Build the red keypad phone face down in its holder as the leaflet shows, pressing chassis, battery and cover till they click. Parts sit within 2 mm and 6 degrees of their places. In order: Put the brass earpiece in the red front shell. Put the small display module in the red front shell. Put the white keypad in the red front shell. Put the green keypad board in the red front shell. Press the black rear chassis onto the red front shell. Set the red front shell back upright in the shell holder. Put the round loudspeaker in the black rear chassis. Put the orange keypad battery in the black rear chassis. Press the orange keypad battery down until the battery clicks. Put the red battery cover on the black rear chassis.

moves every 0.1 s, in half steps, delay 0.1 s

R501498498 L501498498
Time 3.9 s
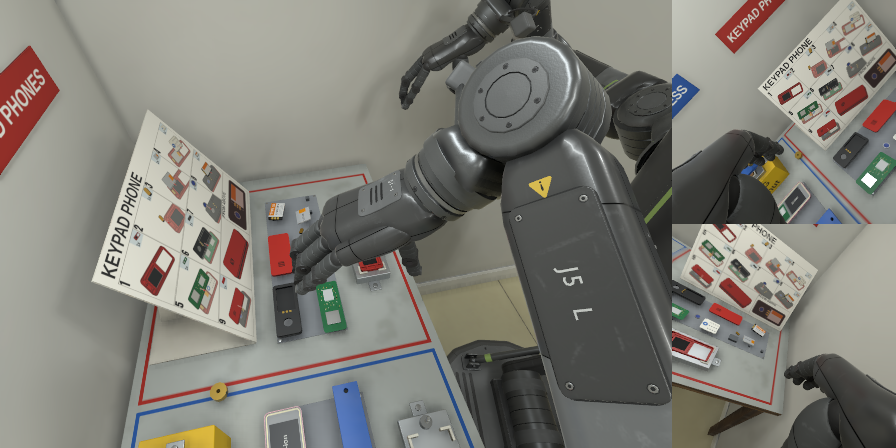C548 R548590409500600500400500507096t515488623i521606624m504606625r487607622l472604602e618588452 L505580304500600500600500493096t515512623i521394624m504394625r487393622l472396602e545565232

B500505506
B501516520
B502527535
B503530539
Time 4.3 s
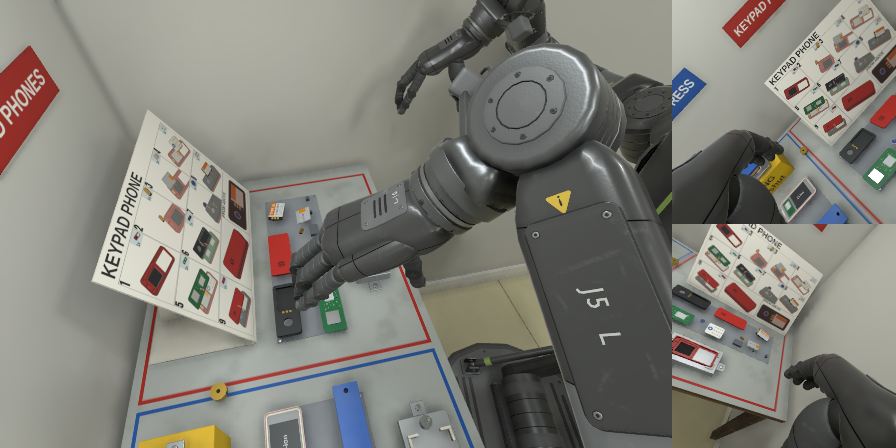C548 R544591404500600499400500503096t515488623i521606624m504606625r487607622l472604602e614588448 L505579296500600499600500497096t515512623i521394624m504394625r487393622l472396602e547565227

B502523529
L503498504
hold
hold
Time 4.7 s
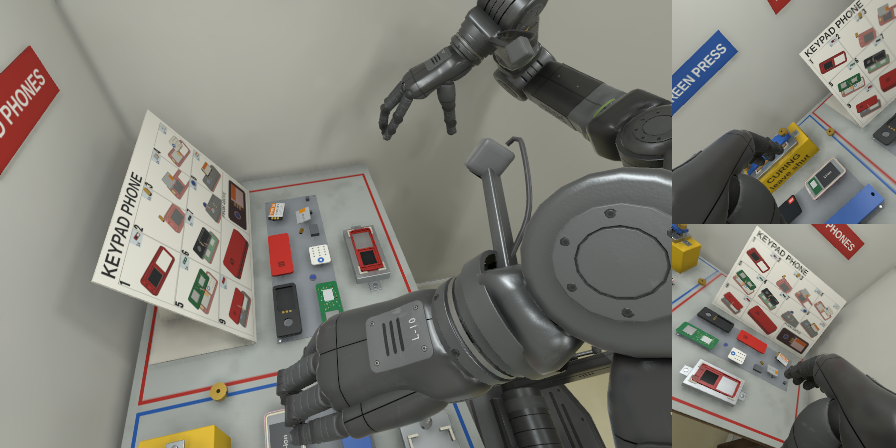C548 R536590385500600501400500496096t515488623i521606624m504606625r487607622l472604602e602588437 L505580275501600501600499504096t515512623i521394624m504394625r487393622l472396602e553565210

hold
hold
hold
R501494489
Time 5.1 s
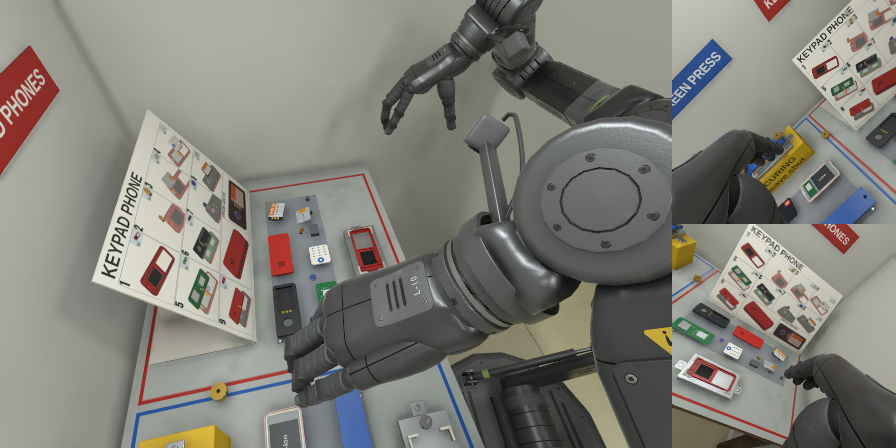C548 R537591390500600499400500497096t515488623i521606624m504606625r487607622l472604602e602588438 L505579280500600499600500503096t515512623i521394624m504394625r487393622l472396602e553565211

hold
hold
hold
hold
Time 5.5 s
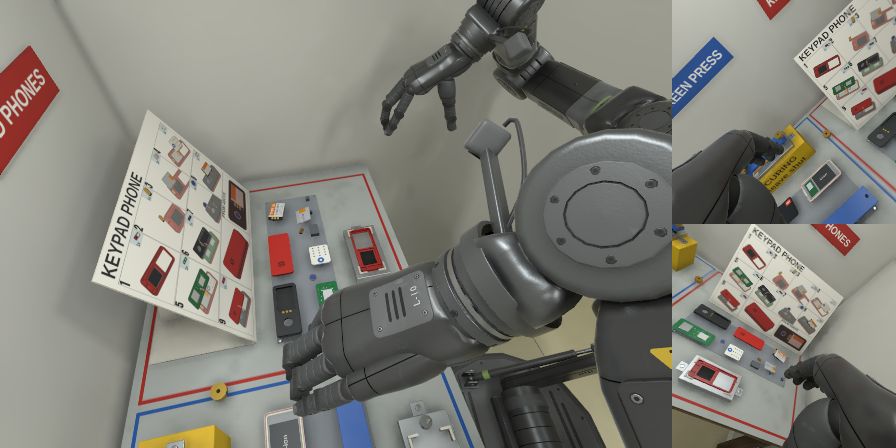C548 R537590388500600500400500497096t515488623i521606624m504606625r487607622l472604602e602588438 L505580279500600500600500503096t515512623i521394624m504394625r487393622l472396602e553565211

Ri499500500m500490500r500497501
Ri497500500m500466493r500476499l501488505
Ri495500500m501445471r501442481l504457504
Ri495500500m502450457r502439455l507437481
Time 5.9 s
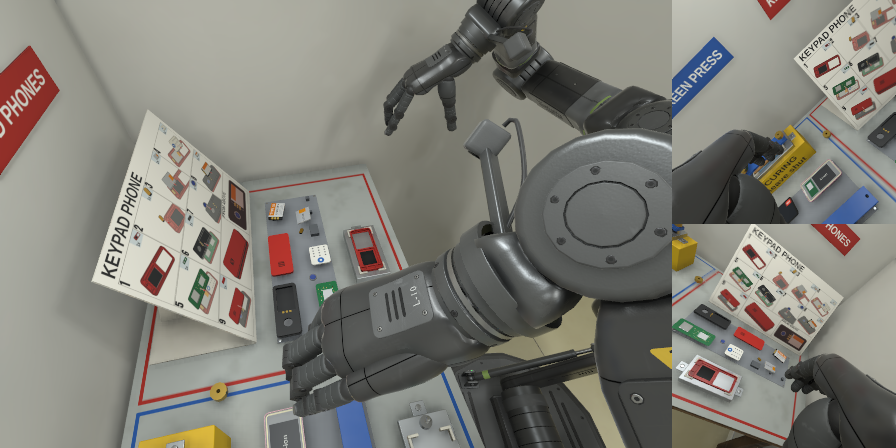C548 R537590388500600500400500497092t515488623i519606624m504584623r487592622l472598605e602588438 L505580278500600500600500503096t515512623i521394624m504394625r487393622l472396602e553565211

Rm502471460r503460449l506448456
Rm501491478l503476456
Rm501498492l500498474
Rm500500495l500501491
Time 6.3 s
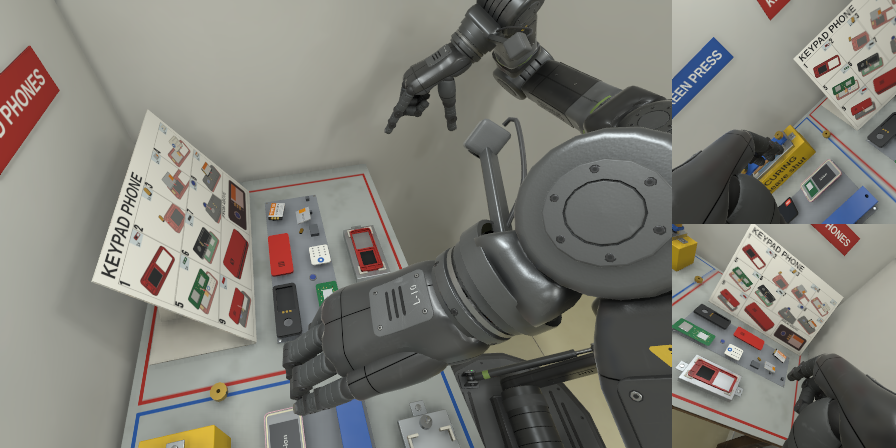C548 R537590388500600500400500497072t515488623i515605624m506544579r490540571l479538565e602588438 L505580279500600500600500503096t515512623i521394624m504394625r487393622l472396602e553565211

Rm500500496r500501496l501501496
hold
Rt500502501i500494502
R491500500500498500500t500507502i500487502r500500499
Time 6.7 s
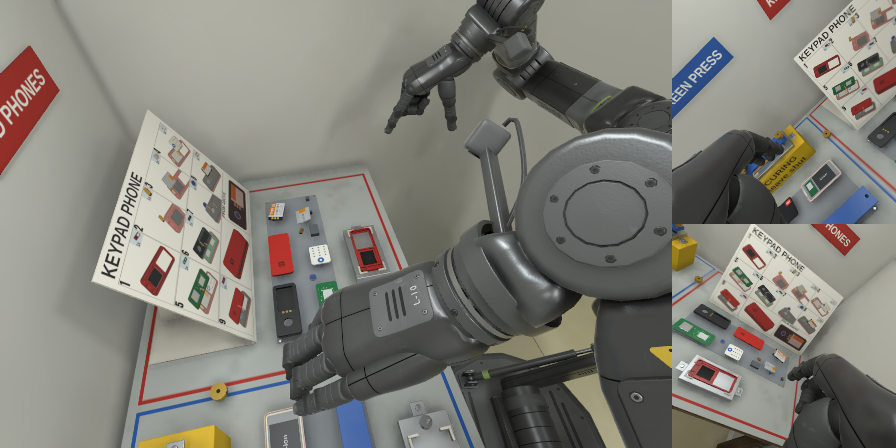C548 R537590388500600500400500497072t515488623i515605624m506544574r490541567l479539559e602588438 L505580279500600500600500503096t515512623i521394624m504394625r487393622l472396602e553565211

R476506503500494500500t500512501i500484498
R454512506500492500500t500513501i500488496
R437516509500492500500t500510500i500491489
R429518511502492501500i500495492
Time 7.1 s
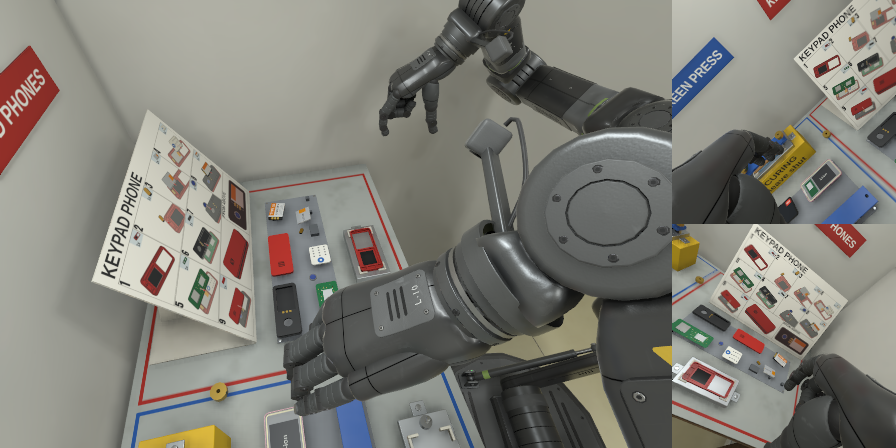C548 R530592390501600500400500492050t515501626i515588622m506544574r490540566l479539559e599591436 L505580279500600500600500503096t515512623i521394624m504394625r487393622l472396602e553565211

R428520510502492501500t500501497i500496492
R436518510501492503500t500505493i500496492
R448514510501492503500t500510486
R462510505499492502500t501512490i500497500
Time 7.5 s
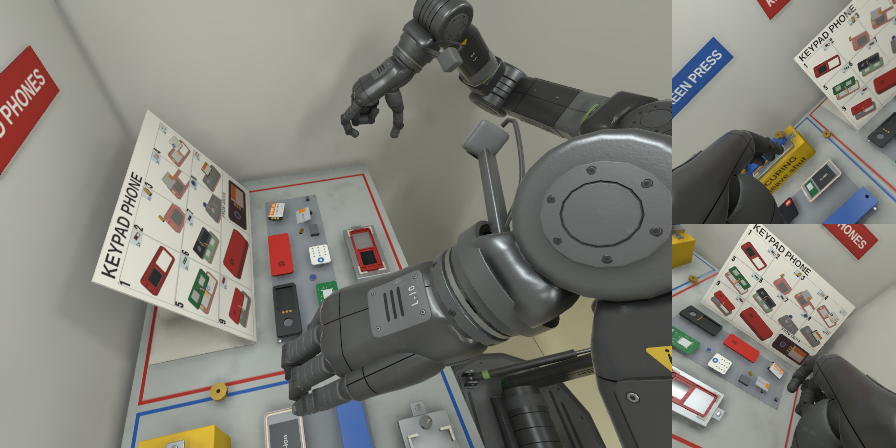C548 R516597392500600500401500487043t515505623i515581613m506544574r490540566l479539559e589596432 L505580279500600500600500503096t515512623i521394624m504394625r487393622l472396602e553565211

R474506503500492500500t501518498i502486496m500500498r500500498l500500499
R488502501502494501500t499498500i500500499m500499500r499500500l500500501
R496498498t500500497i500500499m500499500l500500501
Rt500493494i499508501m500500501r500500501
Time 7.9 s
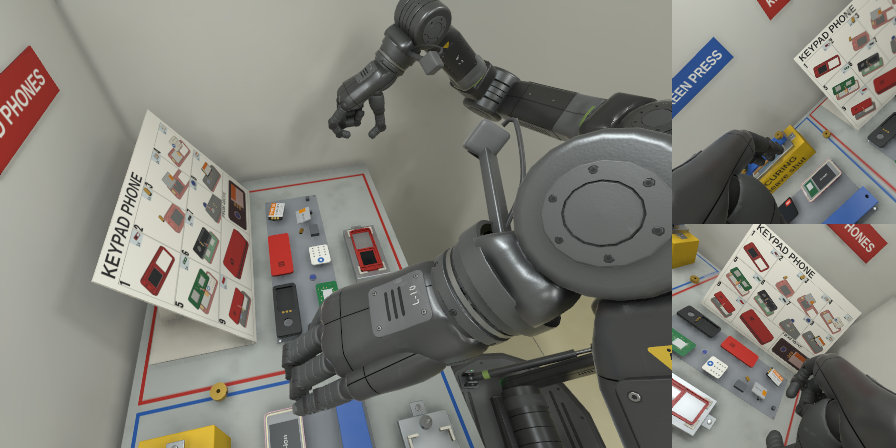C548 R509599394500600500402500481022t516520616i517571608m506544573r490540565l479539559e586598430 L505580279500600500600500503096t515512623i521394624m504394625r487393622l472396602e553565211

Rt500498494
hold
hold
R504496497
R504494496
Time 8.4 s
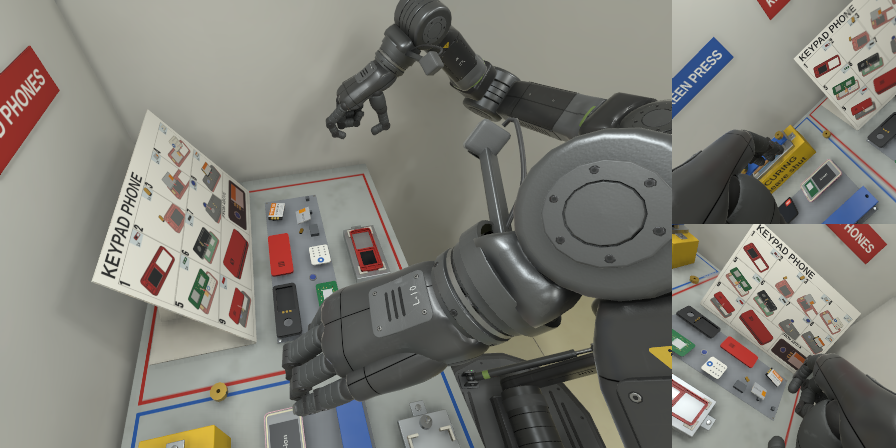C548 R509599394500600500402500481032t515515608i516579609m506544574r490540566l479539560e586598430 L505580279500600500600500503096t515512623i521394624m504394625r487393622l472396602e553565211

hold
hold
R501500498500502500500i500500499
R494508495500516500500t501506498i501494498
R482522491503532499500t502511498i502489499
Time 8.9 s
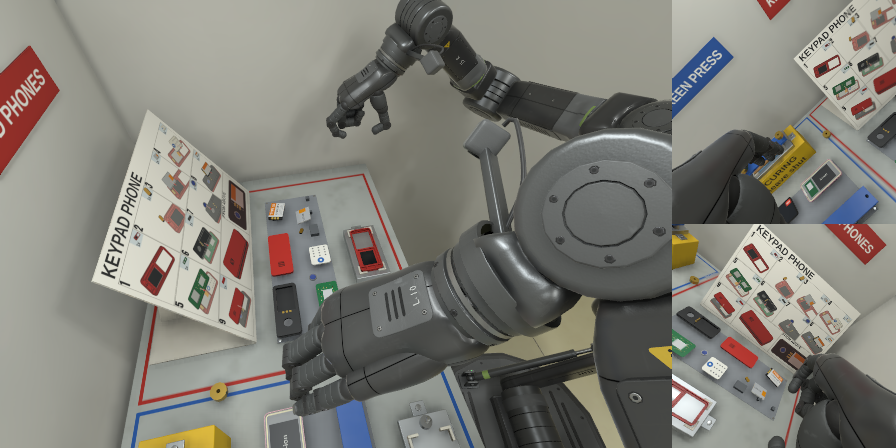C548 R509598393500600500402500481032t515515608i516579609m506544574r490540566l479539560e586597430 L505580279500600500600500503096t515512623i521394624m504394625r487393622l472396602e553565211

R469538486505540498500t502511499i502489500
R458554481505540498500t501510499i501490500
R448566478505540498500i500495500e456536462
R444572478504540500500t500504500i500496500e454538454
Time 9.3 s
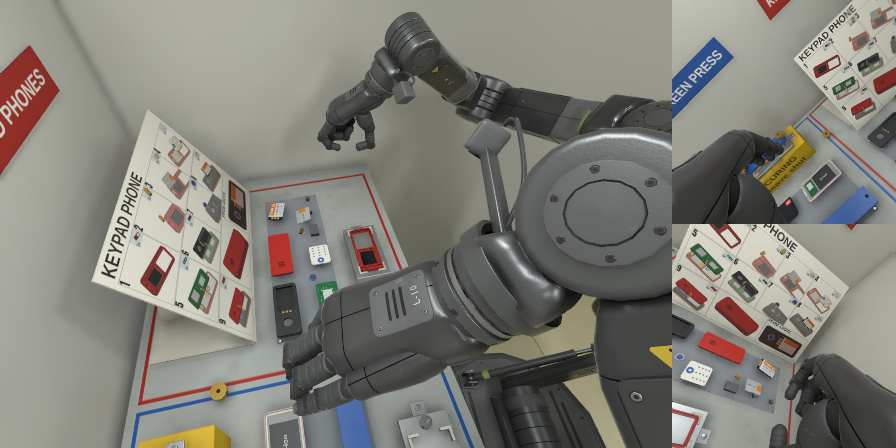C548 R503607391502600502400502509015t517526607i518567608m506544574r490540566l479539560e580601426 L505580279500600500600500503096t515512623i521394624m504394625r487393622l472396602e553565211

R442574477504540500500t500501498i502491496m500500499r500500499l500500499e456532453
R444574478505540498500t500496500i500499500m500500501r500499500l500499500e457512460
R445576476505540498500t500501500m500500501r500499500e455494464
R444574478504540500500t501509497i501493497m500500499r500500499l500500499e453488460
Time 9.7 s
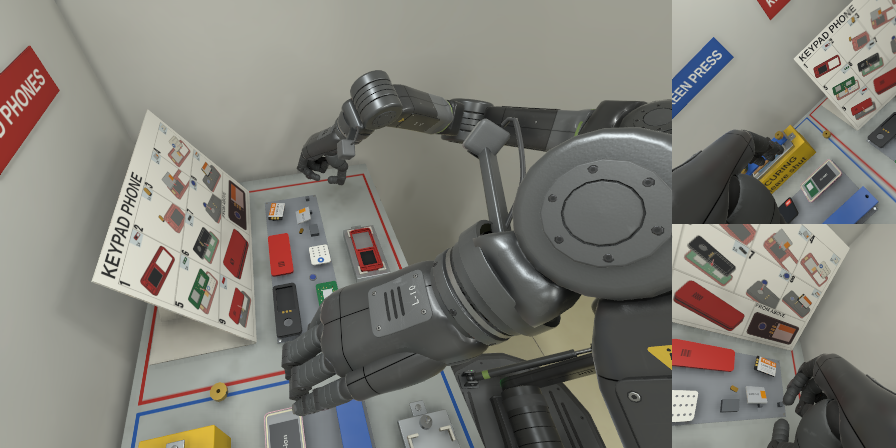C548 R490624387505600505408503538008t517529605i519560606m506543574r490540566l479539559e570607416 L505580279500600500600500503096t515512623i521394624m504394625r487393622l472396602e553565211

R447570480504538500500t500501501i499501501m500500499r500501500l500501500e455486457
R457568483504538500500t500500501e455490452
R471558487504540500500t500496502i499506502m500500501e461490453
R482550491504538500500e465488458
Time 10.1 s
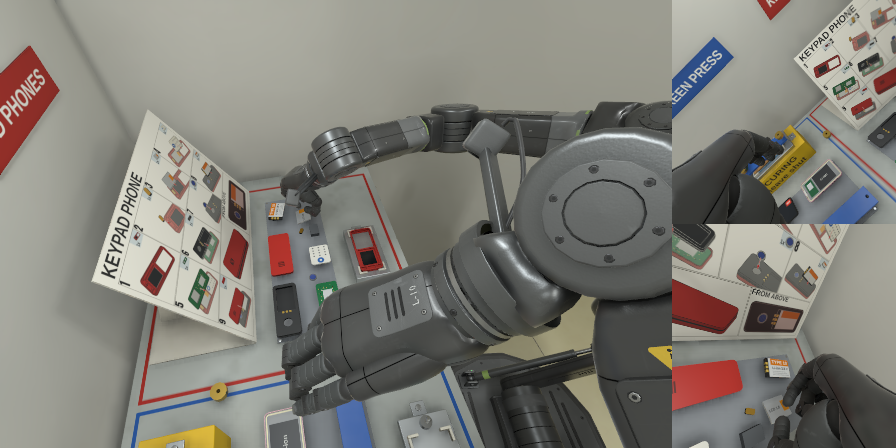C548 R478640383508600506423502564006t517531606i518561607m506543574r490540566l478539559e559604407 L505580279500600500600500503096t515512623i521394624m504394625r487393622l472396602e553565211

R491536495504534500500i500501500e473490464
R498526499503526499500e480490474
R500510500502514501500e490492488
R503502499
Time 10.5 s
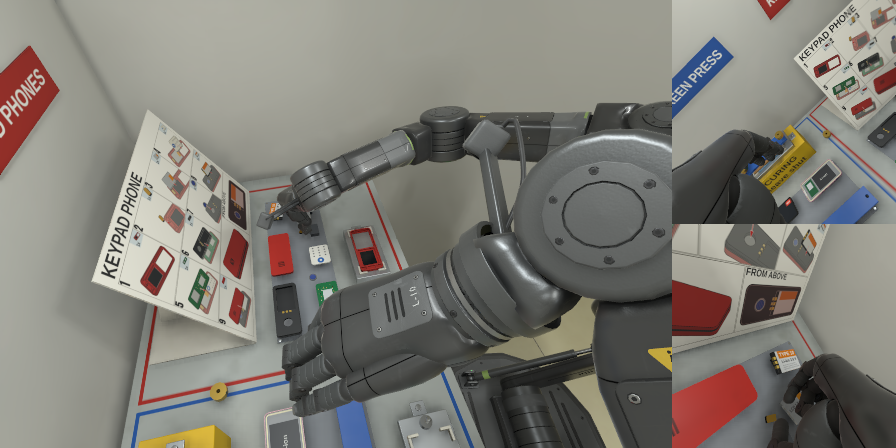C548 R475650382510599507442500581008t518530606i518564608m506543574r490541566l478540560e553602400 L505580278500600500600500503096t515512623i521394624m504394625r487393622l472396602e553564211

hold
hold
R504510500
R505524503
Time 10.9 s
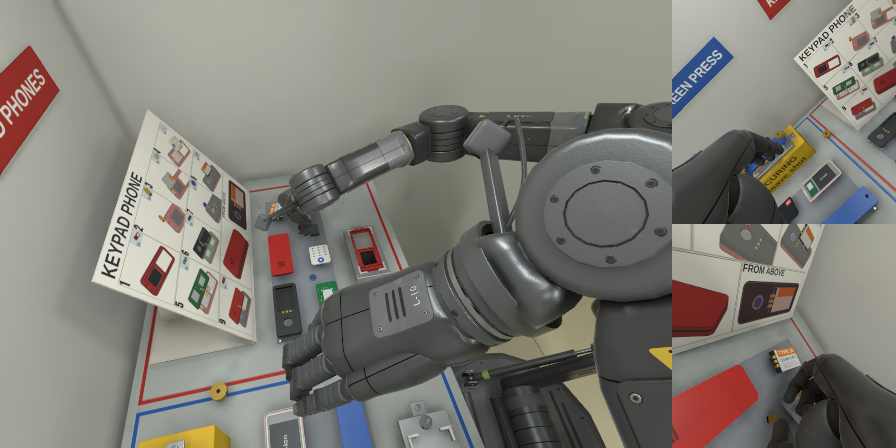C548 R475650382510599507443500582008t518530606i518564608m506543574r490541566l478540560e553601399 L505580278500600500600500503096t515512623i521394624m504394625r487393622l472396602e553565211

R507528504499498497500
R507522504
R504512500500500500500
R503502499
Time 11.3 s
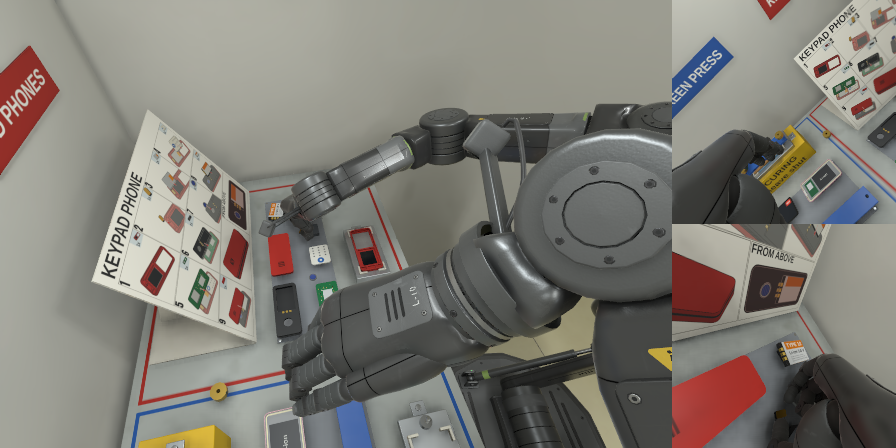C548 R476656383511599507442501582008t518530606i518564608m506543574r490541566l478540560e554604400 L505580279500600500600500503096t515512623i521394624m504394625r487393622l472396602e553565211

hold
hold
Rt500505500i501495500
hold
Ri501495500
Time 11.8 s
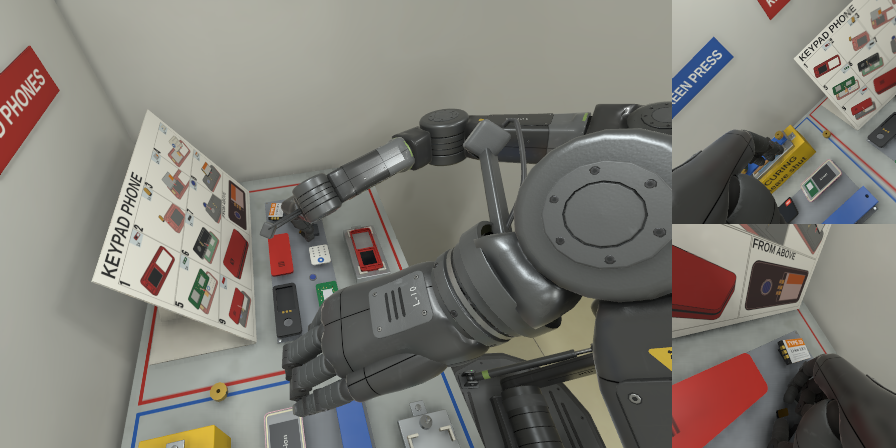C548 R476657383510599507443500582008t518530606i518564608m506543574r490541566l478540560e554604400 L505580278500600500600500503096t515512623i521394624m504394625r487393622l472396602e553565211

Ri500495500
Rt500501500i500495500
Rt500501500i500495500
Rt500502500i501495500
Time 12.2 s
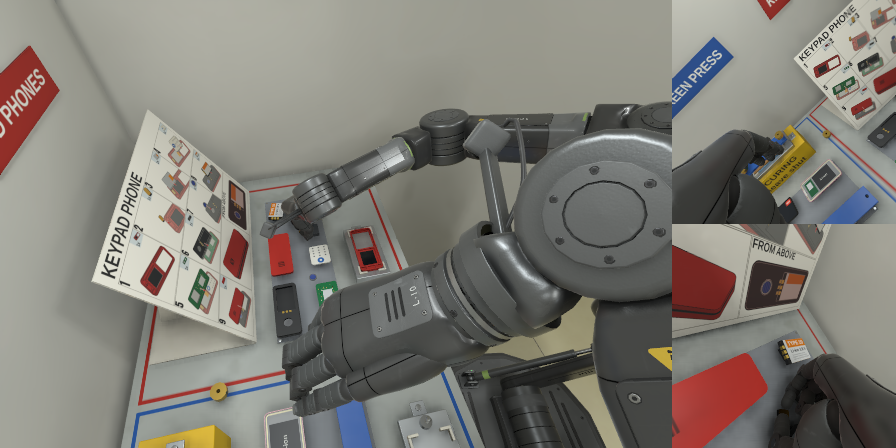C548 R476657383510599507443500582000t518535606i519557608m506543574r490541566l478540560e554604400 L505580279500600500600500503096t515512623i521394624m504394625r487393622l472396602e553565211

Rt500503500i501496500
Rt500500499i500498499
Rt500502497i500497497m500500497r500500498l501500498
Rr500500497
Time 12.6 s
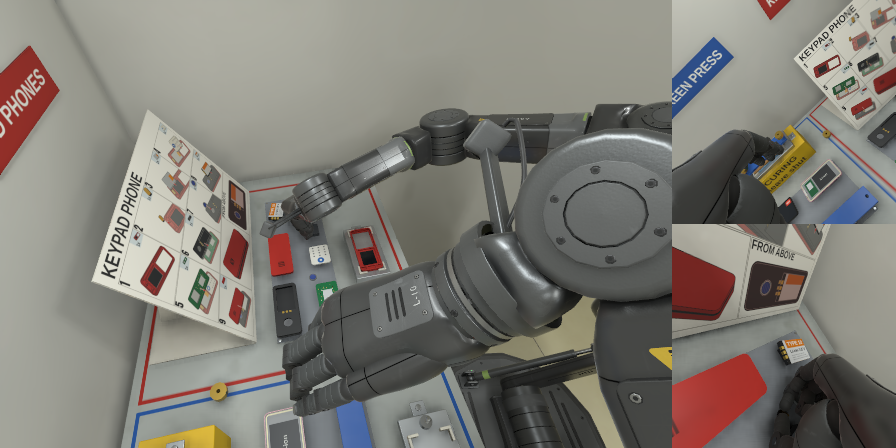C548 R476656383510599507443500582000t518536607i519554609m506543574r490541566l478540560e554604400 L505580279500600500600500503096t515512623i521394624m504394625r487393622l472396602e553565211

Rt501505498i501496498m500500497l501500497
Rm500500497r500500497
Rt500504499m500500497r500500497l500500498
hold
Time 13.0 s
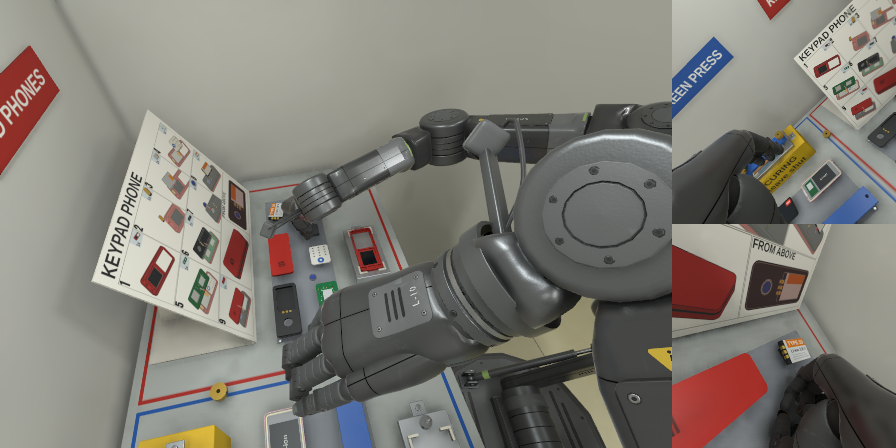C548 R476656383511599507443500582000t518535606i519554608m506543571r490540563l479540557e554604400 L505580278500600500600500503096t515512623i521394624m504394625r487393622l472396602e553565211

R501490498m500500497r500501497l500500498
R501474498
R506454496500502500500
R513436491500506500500e494458508
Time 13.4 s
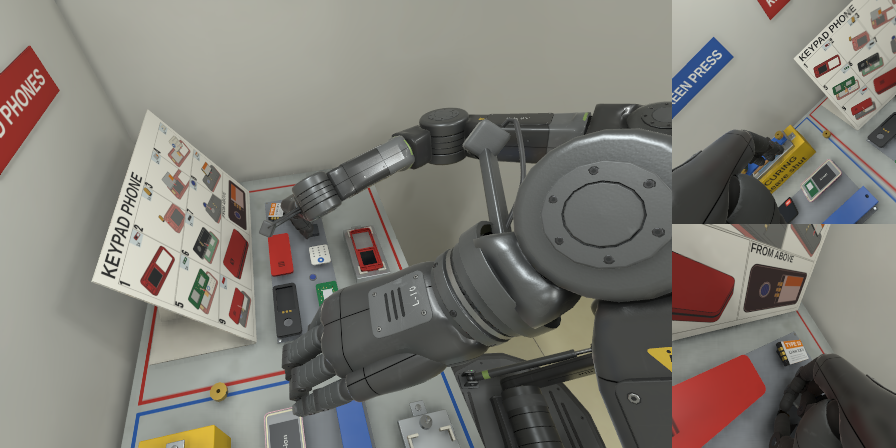C548 R476654383511599507443500582000t518535607i519554608m506544567r490541560l479540555e554603400 L505580279500600500600500503096t515512623i521394624m504394625r487393622l472396602e553565211

R532438476500512500500l500501499e493446510
R557456457500518500500e495448509
R575476444500518500500e496456504
R580490440500518500500e491460495
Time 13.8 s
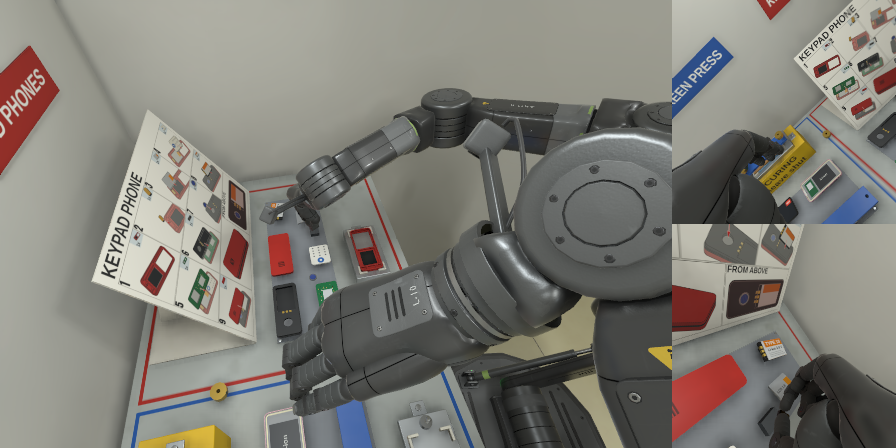C548 R483643377511599506450500587000t518535607i519554608m506544567r490541559l479541554e553593402 L505580279500600500600500503096t515512623i521394624m504394625r487393622l472396602e553564211

R581498438501520498500e489462490
R581500438501520498500e485462481
R580500440499520497500e486462479
R573500445499518497500e484468474
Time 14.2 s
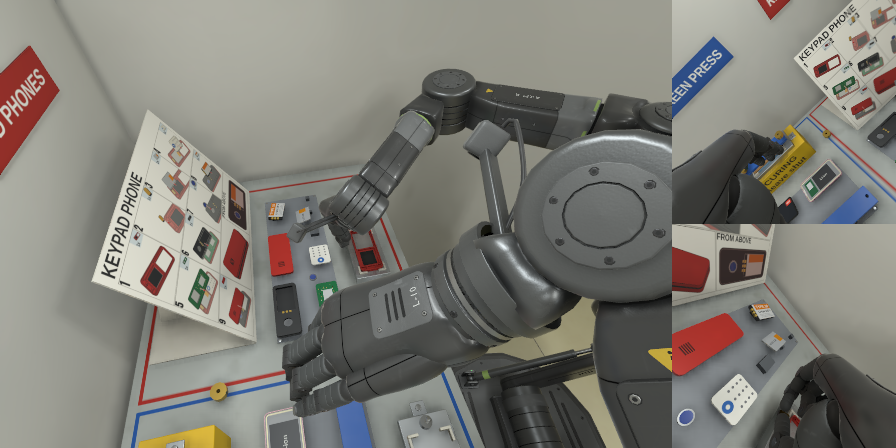C548 R500642364511599505463500593000t518535607i519554608m506544567r490541559l479541553e551584401 L505580278500600500600500503096t515512623i521394624m504394625r487393622l472396602e553565211

R563506451501518498500e486476475
R551514461500520500500e484486470
R534520472498516499500e488492476
R517524488499510497500e491498482
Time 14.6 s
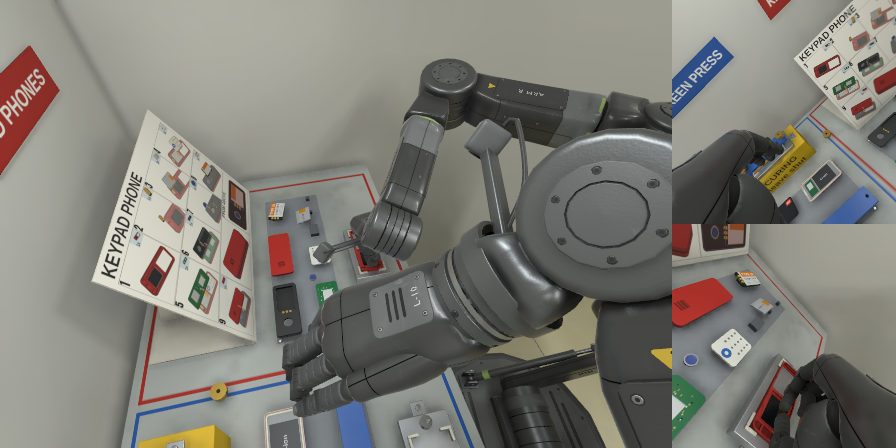C548 R514644354511599503476499597000t518535607i519554608m506544567r490541559l479541553e548579396 L505580278500600500600500503096t515512623i521394624m504394625r487393622l472396602e553564211

R506518496e495500488
hold
hold
hold
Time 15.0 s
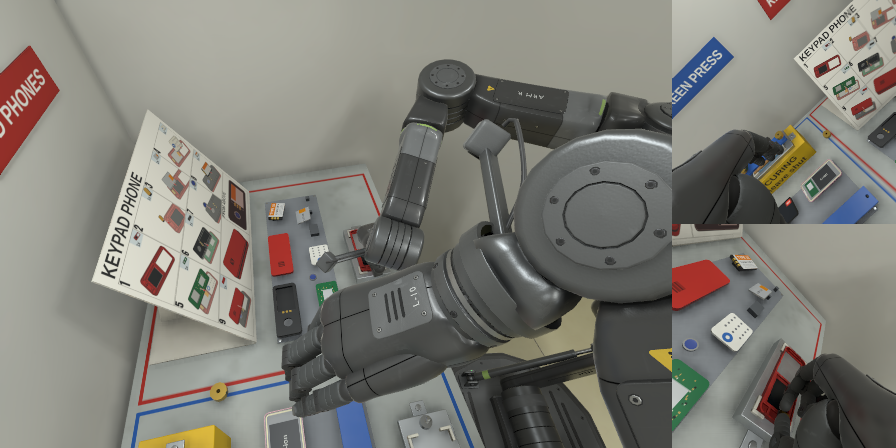C548 R516648352513599503481500598000t518535607i519554608m506544567r490541559l479541553e547579393 L505580278500600500600500503096t515512623i521394624m504394625r487393622l472396602e553565211

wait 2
R499500502
hold
R502498501
hold
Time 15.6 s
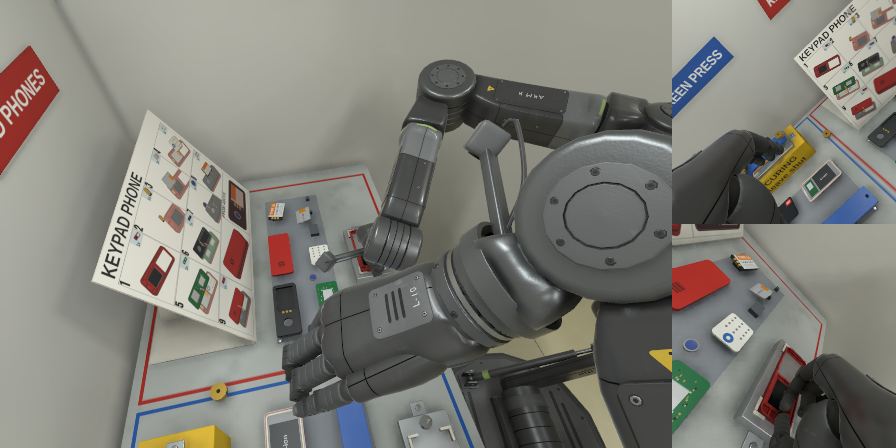C548 R516648352513599502481500598000t518535607i519554608m506544567r490541559l479541553e547579394 L505580278500600500600500503096t515512623i521394624m504394625r487393622l472396602e553565211

hold
R501502498501510503500e498492495
R499506497500520504500e494486486
R499506497498516504500e494486486
R501506498
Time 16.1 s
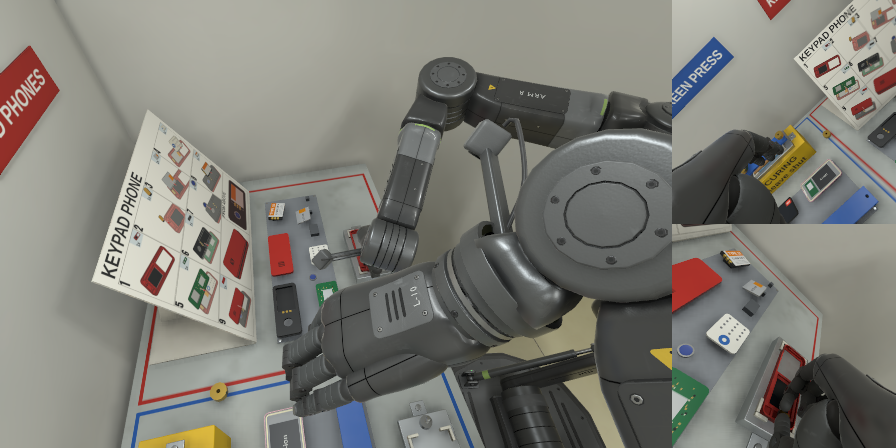C548 R515649352511599501489500599000t518535607i519554608m506544567r490541559l479541553e547577392 L505580278500600500600500503096t515512623i521394624m504394625r487393622l472396602e553564211

hold
hold
hold
Rt500502499i500498499e498492495
Rt501500500i500499500
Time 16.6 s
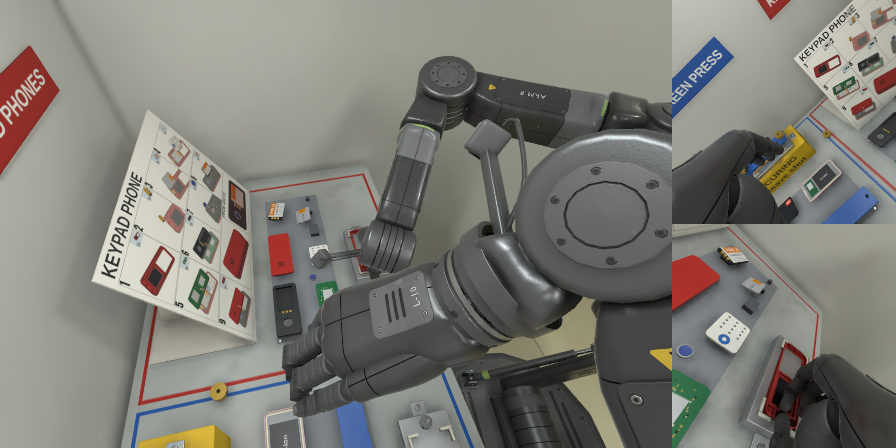C548 R515650352511599501490500600000t518535607i519554608m506544567r490541559l479541553e546576392 L505580278500600500600500503096t515512623i521394624m504394625r487393622l472396602e553565211

Rt500499500i500501500e500484496
R502498501t500498500i500502500
Rt500497500i500503500
Rt500499500i500505500m500500503r500500502l500500502
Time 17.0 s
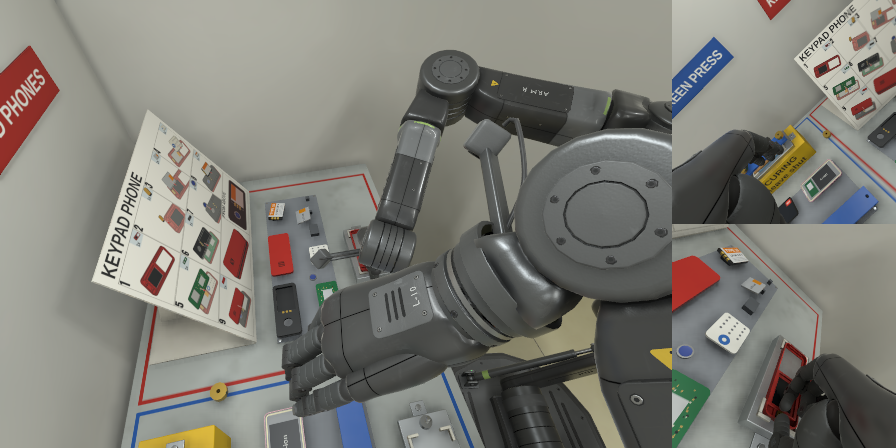C548 R515650352511599501490500600000t518535607i519554609m506544567r490541559l479541553e546573391 L505580278500600500600500503096t515512623i521394624m504394625r487393622l472396602e553564211

Rt499501500i499504500m500500505r500499505l501498503
Ri499502499m500500506l500498503
Rt500501500r500499504l500499504
Rt500501500
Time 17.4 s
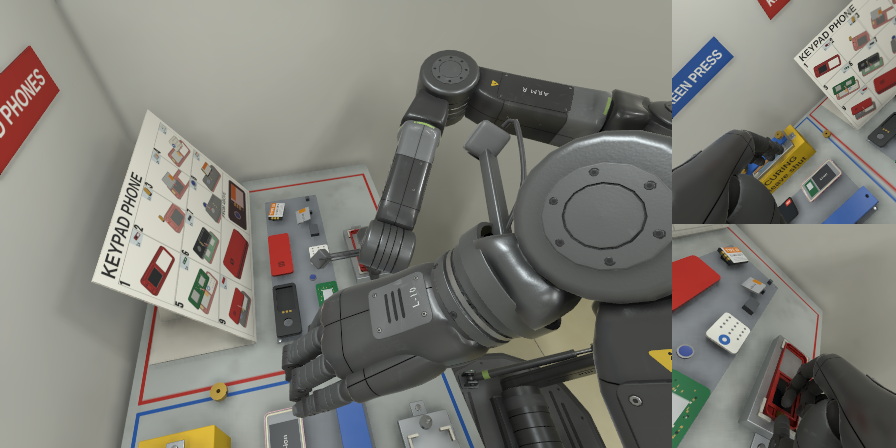C548 R515650352511599501490500600002t517534607i518559608m506543571r491540563l479539556e546574391 L505580278500600500600500503096t515512623i521394624m504394625r487393622l472396602e553564211

Rm500500502r500500502
hold
hold
R502482501t500494500i499506500e500480496
R498466504t500488500i499512500e504462497
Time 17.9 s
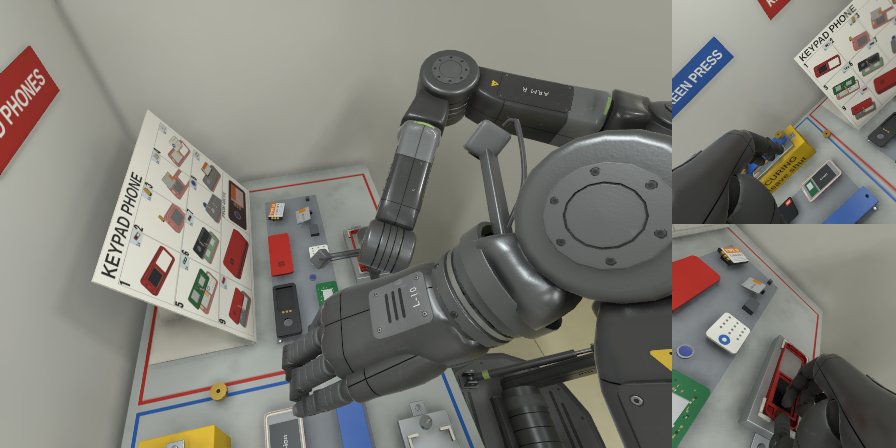C548 R515650352511599501490500600001t517535607i518559608m507543574r491540566l478539559e546574391 L505580278500600500600500503096t515512623i521394624m504394625r487393622l472396602e553564211

R480462521502498496500t499484501i498516500e505470503
R457470545502496492500t498486502i498514500e506486510
R439482563500496491500t498492500i499508500e508494515
R429492569501498494500
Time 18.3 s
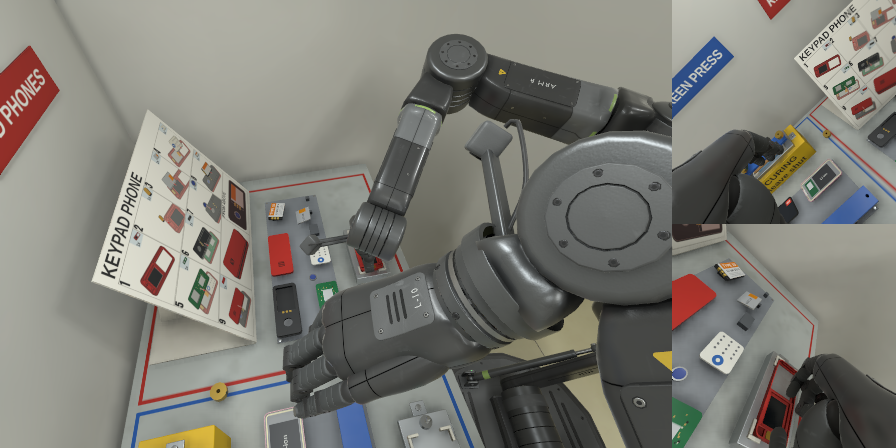C548 R510643357514599502489500599024t517520608i516574608m507543574r491540566l478539559e547568392 L505580278500600500600500503096t515512623i521394624m504394625r487393622l472396602e553565211

R427496573501498494500t500499499
R430498572502496492500
R430498572501496494500
R429500569501496494500
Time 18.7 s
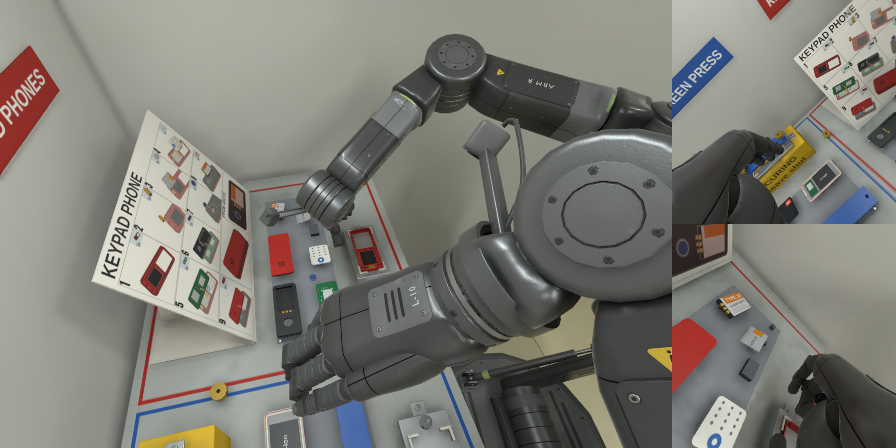C548 R496642371519598502487501599028t515517607i516577608m507543574r491540566l478539559e548569392 L505580279500600500600500503096t515512623i521394624m504394625r487393622l472396602e553564211

R430502568503496495500
R438506561503496495500
R451516549501496494500
R464524536501496494500
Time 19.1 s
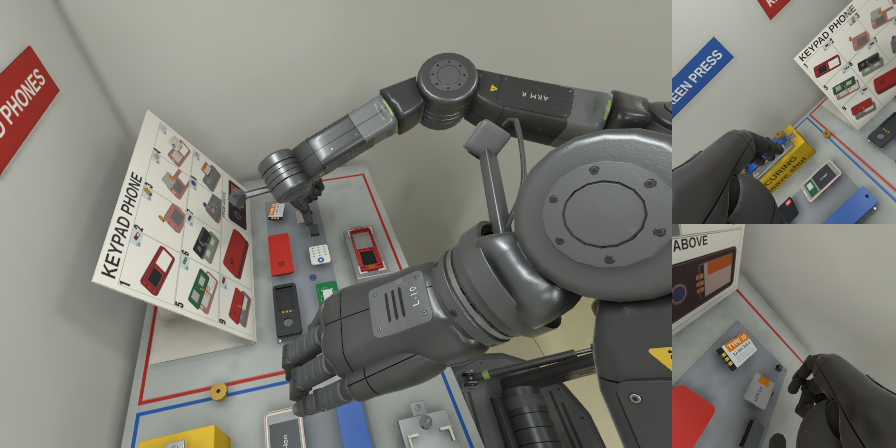C548 R481643387525597503485501599029t516517607i516577608m507543574r491540566l478539559e544574386 L505580278500600500600500503096t515512623i521394624m504394625r487393622l472396602e553564211

R479528519503496495500
R494526504
R501514498503498499500
hold
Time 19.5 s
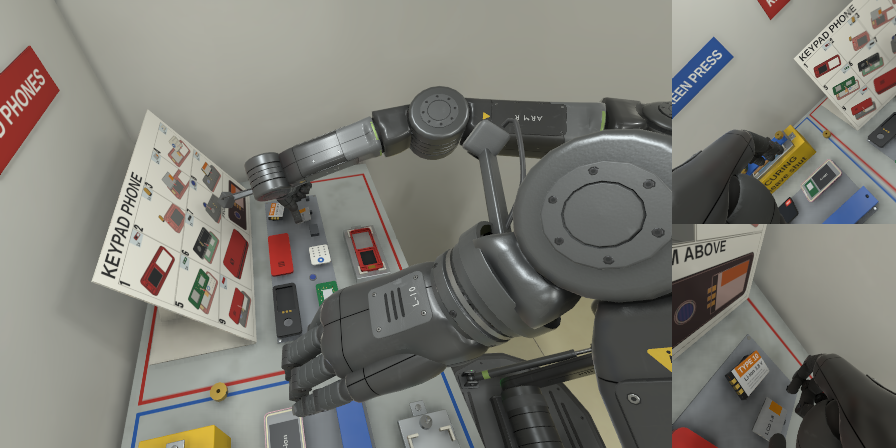C548 R474648394530595504482501598029t516517607i516577608m507543574r491540566l478539559e541583377 L505580278500600500600500503096t515512623i521394624m504394625r487393622l472396602e553564211

R503498499
hold
R504500497
R507510499
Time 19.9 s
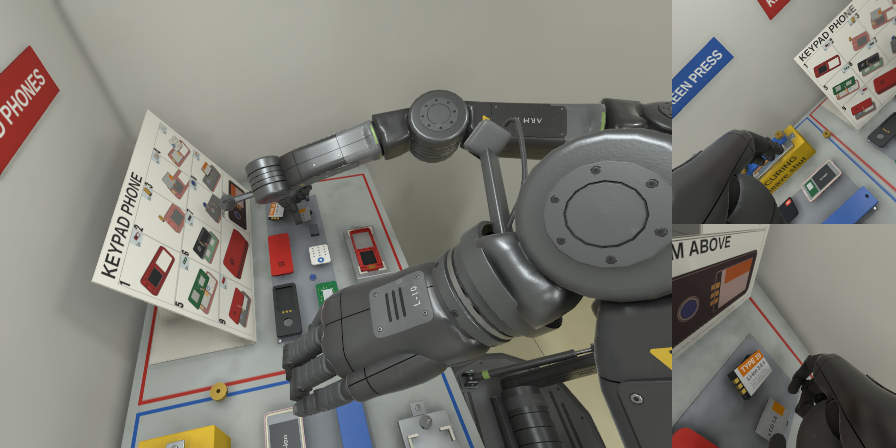C548 R474649394530595505482500598029t516517607i516577608m507543574r491540566l478539559e541583377 L505580278500600500600500503096t515512623i521394624m504394625r487393622l472396602e553564211

R512522499500502500500
R513524500
R512522499
R509512500
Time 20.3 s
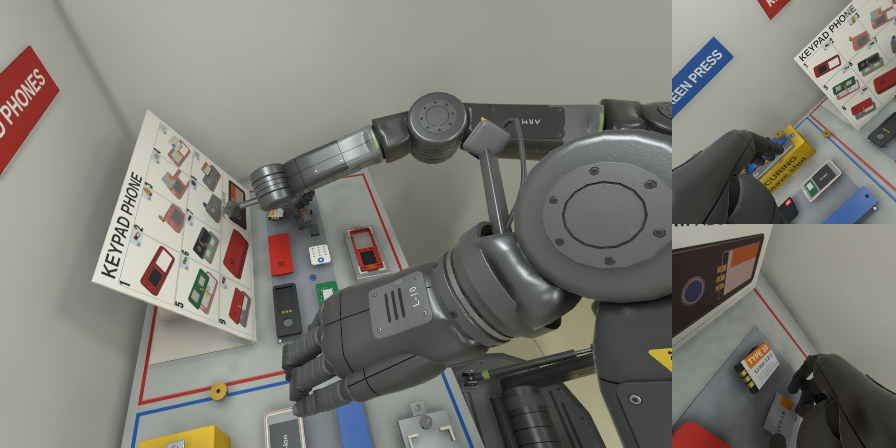C548 R476654394530595505483500598029t516517607i516577608m507543574r491540566l478539559e542585378 L505580278500600500600500503096t515512623i521394624m504394625r487393622l472396602e553564211

hold
hold
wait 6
Rt501506500i500495500
hold
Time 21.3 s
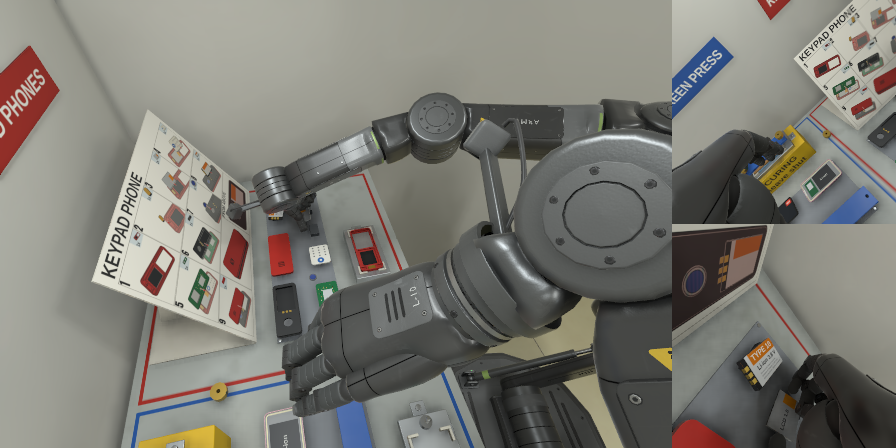C548 R476655394530595505483500598029t516517607i516577608m507543574r491540566l478539559e542585378 L505580278500600500600500503096t515512623i521394624m504394625r487393622l472396602e553564211

Ri501495500
Ri501495500
Rt500499499i500498499
Rt500501498i501496498m500500497r499500498l501500498
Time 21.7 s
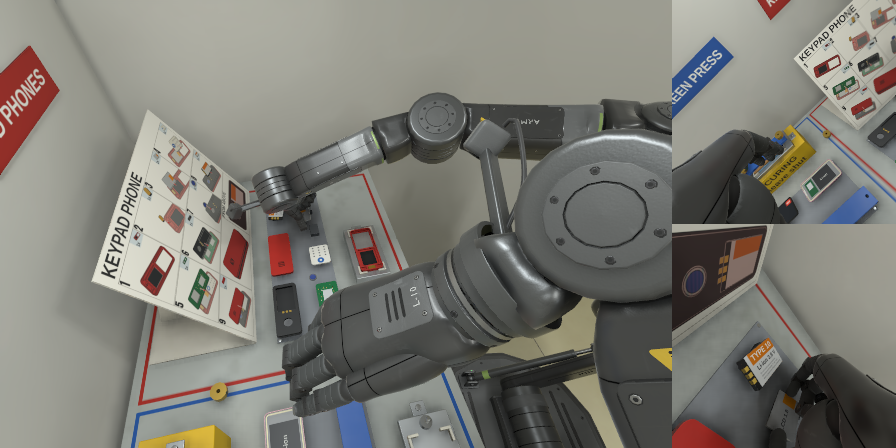C548 R476655394530595505483500598022t517521607i517573608m507543574r491540566l478539559e542585378 L505580278500600500600500503096t515512623i521394624m504394625r487393622l472396602e553564211

Rt500502498i500497498r500500497
Rt500505499i500496499m500500497l501500497
Rm500500497r500500497
Rt500504499i501495499m500500497r500500497l500500498
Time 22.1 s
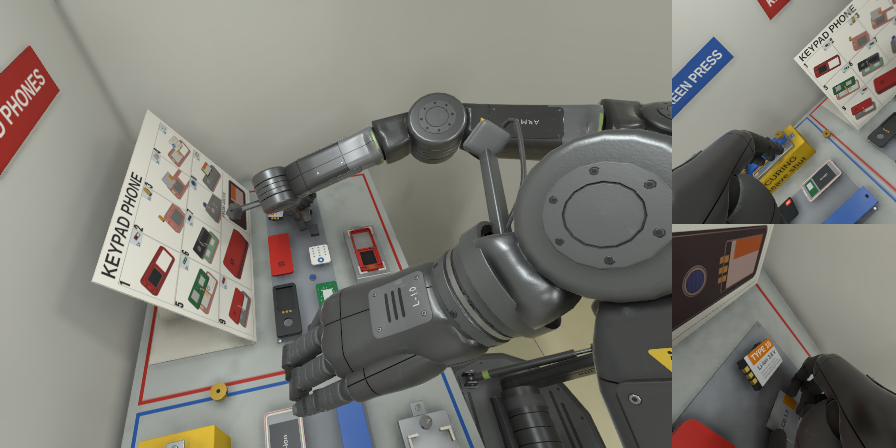C548 R476655394530595505483500598022t517520607i517573607m507543571r491540563l479539557e542586378 L505580278500600500600500503096t515512623i521394624m504394625r487393622l472396602e553564211

Rm500500497l500500498
R503488499m500500497r500500497l500500498
R503474499
R510456494499500502500m500500497r500501498l500501498
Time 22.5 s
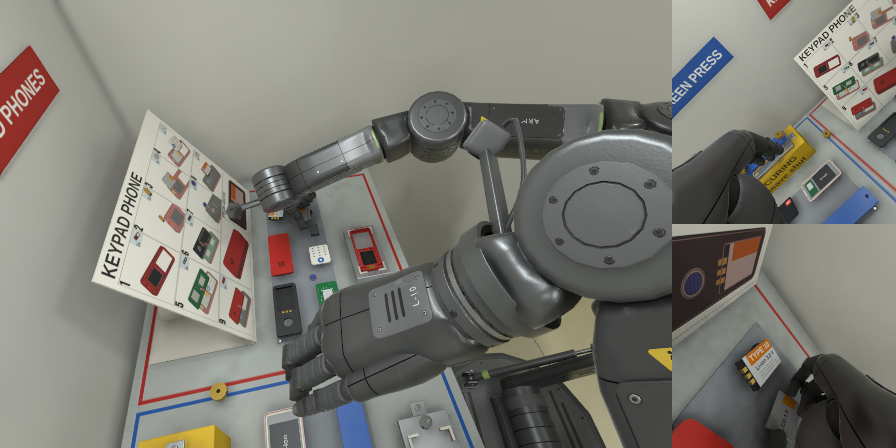C548 R476654394530595505483500598022t517520607i517572608m507543567r491540560l479539554e542585379 L505580278500600500600500503096t515512623i521394624m504394625r487393622l472396602e553564211

R519442485499500506500
R535446471498500508500
R557464450497500510500m500501499r499501499l500501499
R571482435498500513500
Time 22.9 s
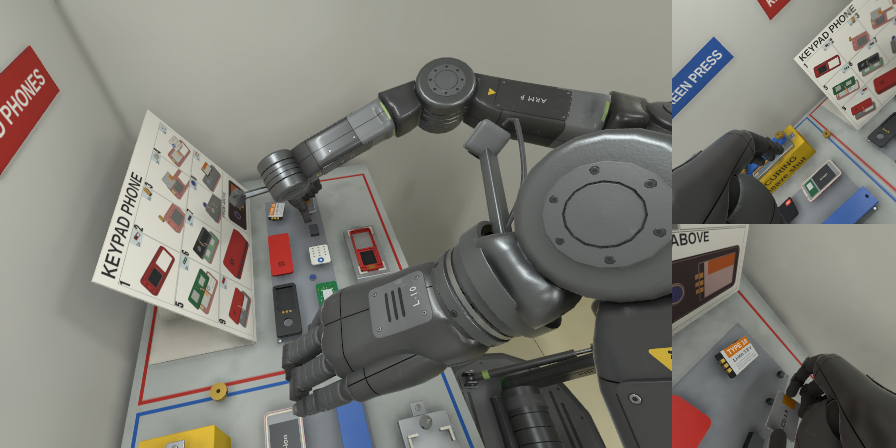C548 R481644389525597504482500598022t517520607i517572608m507543565r491541558l479540553e545575387 L505580278500600500600500503096t515512623i521394624m504394625r487393622l472396602e553564211

R576492429498500513500
R575496431496500512500
R575498431496500512500
R573500431496500512500
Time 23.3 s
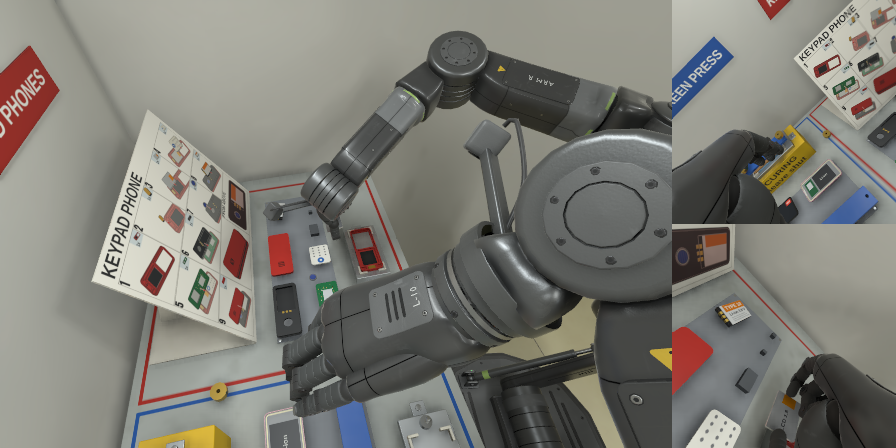C548 R497642374515599503482500598023t517520607i517572608m507544564r490541558l478541552e550569396 L505580278500600500600500503096t515512623i521394624m504394625r487393622l472396602e553564211

R568502436496500512500
R559506445498500513500
R547514456498500513500
R534518468497500510500
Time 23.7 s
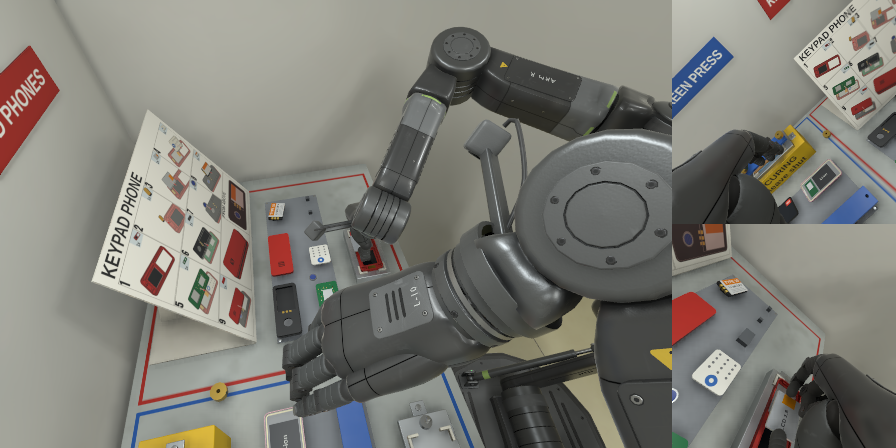C548 R510644361505600501482500598023t517520607i517572608m507544564r490541558l478541552e551568398 L505580278500600500600500503096t515512623i521394624m504394625r487393622l472396602e553564211

R520520483496500507500
R510518494
hold
hold
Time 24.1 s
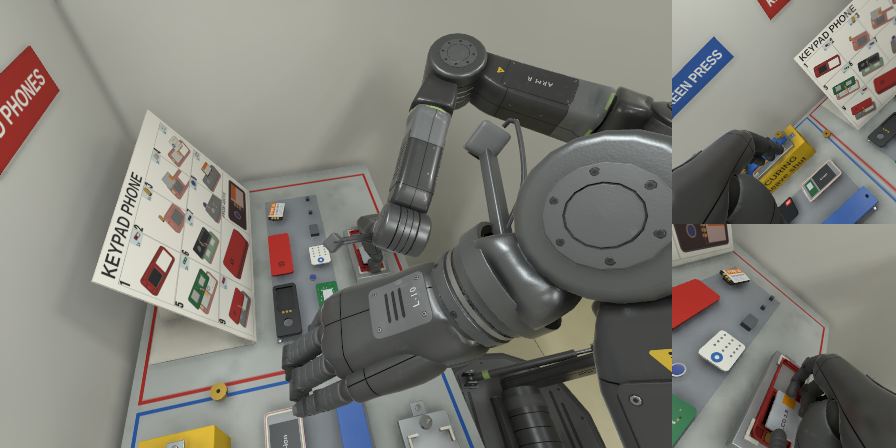C548 R514648358500600500482500598023t517520607i517572608m507544564r490541558l478541552e550570397 L505580278500600500600500503096t515512623i521394624m504394625r487393622l472396602e553564211

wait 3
R500498500
R499498502
hold
hold
